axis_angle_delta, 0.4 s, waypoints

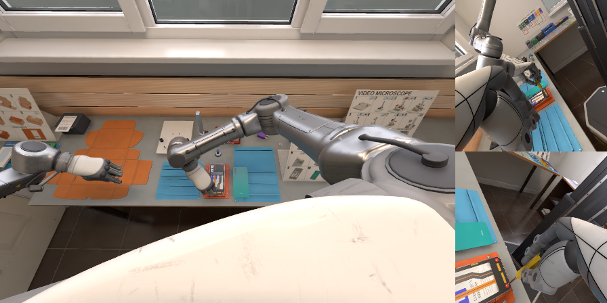R 364 -12 122, -3 -4 -100, -93 -35 5, 4, tips 17 42 133, 26 62 135, 7 62 135, -11 36 73. L 452 302 240, -9 -29 -95, 30 91 -30, 0, tips 23 -48 87, 19 -50 134, 6 -47 80, -11 -44 71. Base. Head -18 60. Camera 120 -17 838, 47 -16 -87, -31 -95 0

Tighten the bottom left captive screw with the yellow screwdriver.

right position: -0.1 -0.1 0.1; rotation: -0.01 0.00 1.00 46.7; gripper: 0.0; thumb: 0.3 1.8 -0.7; index: -0.2 -1.0 -0.3; middle: -0.1 -1.0 -0.5; ring: 0.0 0.0 0.0
left position: 0.0 0.0 0.0; thumb: 0.0 0.0 0.0; index: -0.1 -0.1 0.0; middle: 0.0 0.0 0.0; ring: 0.0 0.0 0.0
base: 0.0 0.0 0.0
head: 0.1 0.0
